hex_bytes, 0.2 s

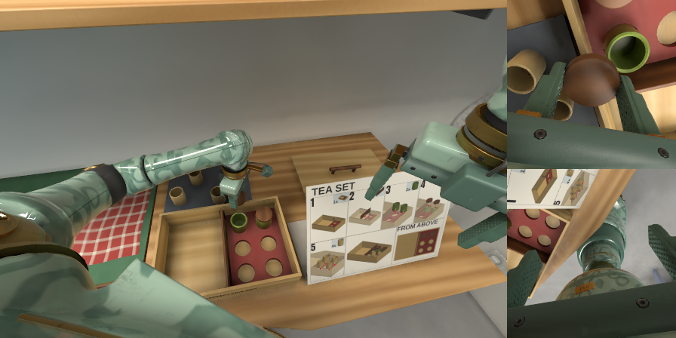R 231 251 143, -1 100 0, 80 1 -61, 110. L -49 521 352, -1 100 0, -32 0 -95, 52. Base. Head 25 48. Camera 641, 0 74 67, 100 0 0

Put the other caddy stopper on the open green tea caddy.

8008008008008008000008608C981F8087FE94E968800800800800800
